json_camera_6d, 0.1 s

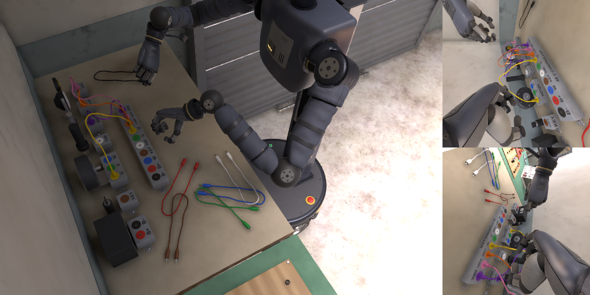R -280 -240 1384, -57 56 61, 20 81 -56, 11, tips 17 29 106, 18 66 108, 6 43 74, -10 40 66, -21 39 60. L -197 -28 1263, -49 85 20, 76 53 -37, 12, tips 17 -28 106, 17 -66 107, 7 -43 74, -10 -41 66, -21 -39 59. Base. Camera 1214, 0 -57 -82
{"right": {"position": [-0.280, -0.240, 1.384], "rotation": [0.800, 0.195, 0.567, 0.197, 0.807, -0.556], "gripper": 0.011, "thumb": [0.017, 0.029, 0.106], "index": [0.018, 0.066, 0.108], "middle": [0.006, 0.043, 0.074], "ring": [-0.010, 0.040, 0.066], "little": [-0.021, 0.039, 0.060]}, "left": {"position": [-0.197, -0.028, 1.263], "rotation": [0.423, 0.030, 0.906, 0.760, 0.534, -0.372], "gripper": 0.012, "thumb": [0.017, -0.028, 0.106], "index": [0.017, -0.066, 0.107], "middle": [0.007, -0.043, 0.074], "ring": [-0.010, -0.041, 0.066], "little": [-0.021, -0.039, 0.059]}, "base": [0.000, 0.000, 0.000]}

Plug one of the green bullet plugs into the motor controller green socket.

{"right": {"position": [-0.279, -0.239, 1.386], "rotation": [0.806, 0.175, 0.565, 0.218, 0.800, -0.559], "gripper": 0.011, "thumb": [0.017, 0.029, 0.106], "index": [0.017, 0.065, 0.107], "middle": [0.006, 0.043, 0.073], "ring": [-0.010, 0.040, 0.066], "little": [-0.022, 0.039, 0.059]}, "left": {"position": [-0.195, -0.029, 1.261], "rotation": [0.424, 0.019, 0.905, 0.764, 0.530, -0.369], "gripper": 0.011, "thumb": [0.017, -0.028, 0.106], "index": [0.017, -0.066, 0.107], "middle": [0.007, -0.043, 0.074], "ring": [-0.010, -0.040, 0.065], "little": [-0.021, -0.039, 0.059]}, "base": [0.000, 0.000, 0.000]}
